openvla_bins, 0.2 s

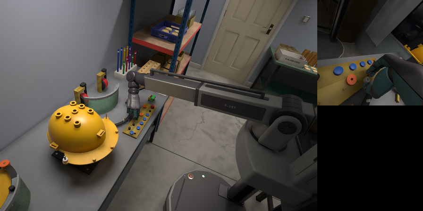R -140 63 1048, -17 80 57, 21 60 -77, 26, tips 15 27 122, 24 68 123, 7 68 123, -8 31 78, -18 32 70. Base. Camera 782, 18 -74 -65

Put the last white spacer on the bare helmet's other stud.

128 131 131 128 128 128 71 128 128 128 128 128 128 128 128 128 128 128 128 128 128 128 128 128 128
